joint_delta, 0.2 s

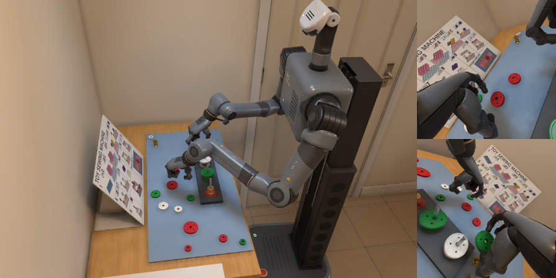R joints -7 20 -26 124 5 -73 15, 470 -152 119, 0 -1 -100, 96 28 0, 28, tips 17 16 108, 27 76 109, 6 45 65, -13 42 58. L joints 20 18 -43 96 10 -65 29, 563 22 83, -1 1 -100, -92 38 2, 29, tips 17 -15 111, 27 -78 111, 6 -43 73, -13 -40 66. Torso joints 757. Base. Camera 542 1134 1181, -7 -78 -63, -100 8 2

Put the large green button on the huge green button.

R517468443510448460532484t500503499i500495499m500499501r500500500 L560495517387560568448497t500498500i500501499m500500497r500500498 B500500500
